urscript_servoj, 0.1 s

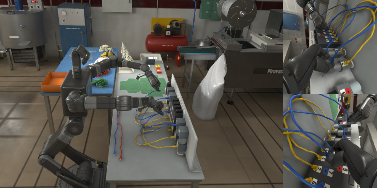R joints 103 18 -120 80 80 -17 -22, 624 7 132, 62 -5 -78, 7 100 -1, 1, tips 16 36 124, 16 58 126, 6 45 62, -11 43 56, -22 42 50. L joints 96 56 -98 79 121 -41 -91, 624 285 194, 63 4 -78, -6 100 0, 1, tips 18 -37 124, 16 -59 125, 7 -46 63, -10 -43 56, -22 -42 51. Torso joints 303. Base. Camera 359 -1601 1181, 5 88 -48, 100 -5 3
servoj([1.7932, 0.3191, -2.0963, 1.3998, 1.3904, -0.2970, -0.3899]) # right
rq_move(252) # right
set_thumb([0.016, 0.036, 0.124]) # right
set_index([0.016, 0.058, 0.126]) # right
set_middle([0.006, 0.045, 0.062]) # right
set_ring([-0.011, 0.043, 0.056]) # right
set_little([-0.022, 0.042, 0.050]) # right
servoj([1.6763, 0.9703, -1.7026, 1.3833, 2.1175, -0.7139, -1.5807]) # left
rq_move(253) # left
set_thumb([0.018, -0.037, 0.124]) # left
set_index([0.016, -0.059, 0.125]) # left
set_middle([0.007, -0.046, 0.063]) # left
set_ring([-0.010, -0.043, 0.056]) # left
set_little([-0.022, -0.042, 0.051]) # left
set_torso([0.303])
set_base([0.000, 0.000, 0.0000])

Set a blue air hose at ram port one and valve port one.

servoj([1.6932, 0.2878, -2.0102, 1.2444, 1.6986, -0.3110, -0.8162]) # right
rq_move(254) # right
set_thumb([0.019, 0.066, 0.109]) # right
set_index([0.022, 0.028, 0.110]) # right
set_middle([0.006, 0.044, 0.063]) # right
set_ring([-0.010, 0.043, 0.056]) # right
set_little([-0.021, 0.042, 0.050]) # right
servoj([1.6074, 0.8899, -1.6361, 1.2294, 2.1939, -0.7794, -1.7384]) # left
rq_move(254) # left
set_thumb([0.019, -0.051, 0.119]) # left
set_index([0.018, -0.045, 0.120]) # left
set_middle([0.007, -0.045, 0.062]) # left
set_little([-0.021, -0.041, 0.051]) # left
